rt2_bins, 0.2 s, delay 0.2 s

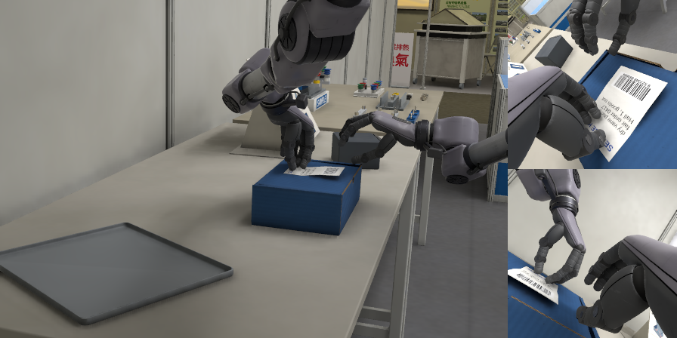R 576 -128 940, 55 54 -64, 46 44 77, 30, tips 15 24 124, 22 69 126, 5 69 126, -13 70 122, -33 70 109. L 604 -10 914, 1 0 -100, -41 91 0, 16, tips 16 -33 123, 22 -64 125, 5 -65 124, -13 -67 122, -32 -68 109. Base. Camera -548 759 1242, 84 -49 -24, -49 -87 3

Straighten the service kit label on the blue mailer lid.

0 131 127 120 128 128 129 175 128 128 128 128 128 128 128 128 128 128 128 128 128 128 128 128 128 128 128 128 128 194 128 128 128 128 128 128 128 128 128 128 128 128 128 128 128 128 128 128
